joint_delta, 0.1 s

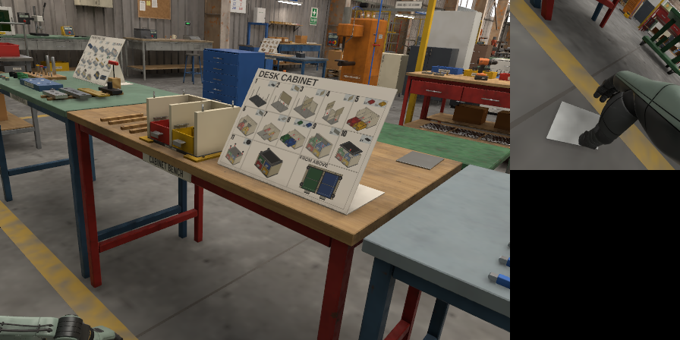R joints 0 4 76 33 -62 -63, 527 111 114, -3 0 -100, 60 80 -2, 91, tips 19 1 148, 27 111 150, 5 111 150, -16 111 145. Torso joints 130. Base. Camera 768 -1020 1233, 23 91 -34, 97 -22 6

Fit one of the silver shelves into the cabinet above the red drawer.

R520548382555499336499t500500500i500500500m500500500r500500500 B500500500
